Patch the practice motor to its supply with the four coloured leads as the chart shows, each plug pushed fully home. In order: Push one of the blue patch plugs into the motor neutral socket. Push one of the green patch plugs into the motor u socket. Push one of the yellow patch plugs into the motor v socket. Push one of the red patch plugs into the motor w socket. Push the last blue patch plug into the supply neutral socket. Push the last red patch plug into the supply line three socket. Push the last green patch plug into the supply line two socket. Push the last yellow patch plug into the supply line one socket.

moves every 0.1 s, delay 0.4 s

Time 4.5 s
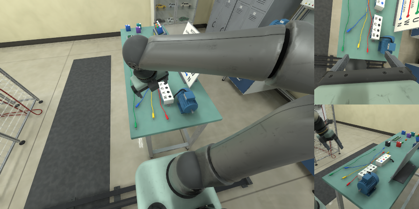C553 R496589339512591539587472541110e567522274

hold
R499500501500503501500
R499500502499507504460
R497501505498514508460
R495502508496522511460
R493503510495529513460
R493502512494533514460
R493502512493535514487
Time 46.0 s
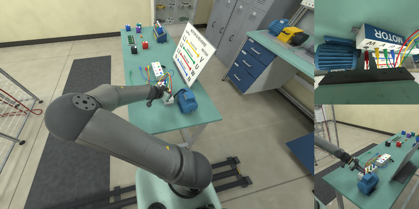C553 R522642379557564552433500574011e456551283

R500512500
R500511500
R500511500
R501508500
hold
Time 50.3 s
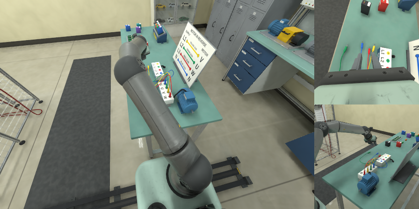C553 R468630457486578561594491532027e480563333

R501510500
hold
R500501500
hold
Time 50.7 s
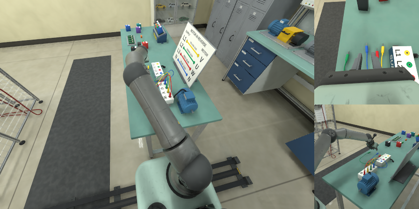C553 R467643460483577562596499528027e481570338

R500501501
R498503506
R497507512
R494517520500500501500
R492525524
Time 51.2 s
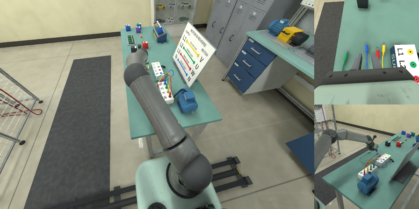C553 R467644460482577562596499528027e481571338

R495527519
R497522511
R499513504
R499508501
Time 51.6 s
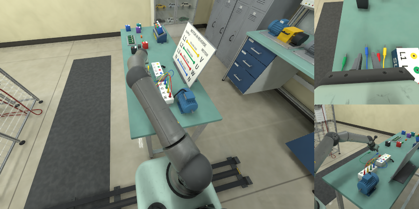C553 R464651468482577561596500528027e483583345

hold
hold
hold
R500500500500500500473
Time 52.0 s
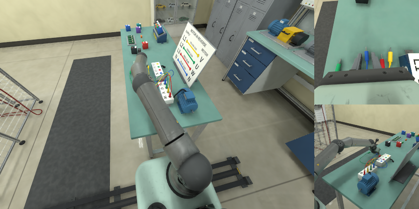C553 R464658471482577562596500528027e485590347

hold
hold
hold
hold
hold
